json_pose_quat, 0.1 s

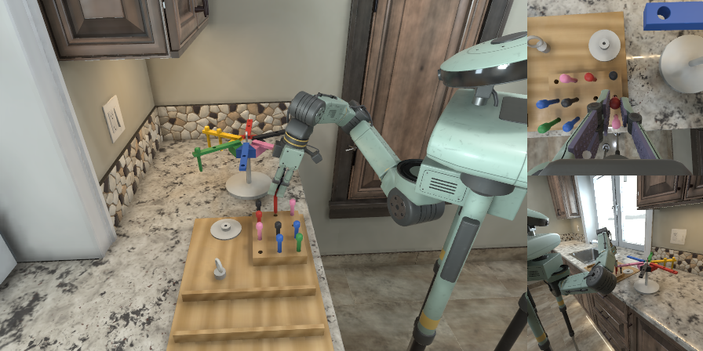R 564 179 138, 26 17 -95, 55 -84 -1, 16. Base. Camera 146 832 654, 49 -70 -52, -82 -57 -2
{"arm": {"position": [0.564, 0.179, 0.138], "rotation": [0.047, -0.947, -0.281, -0.149], "gripper": 0.016}, "base": [0.000, 0.000, 0.000]}

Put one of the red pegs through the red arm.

{"arm": {"position": [0.566, 0.177, 0.143], "gripper": 0.012}}
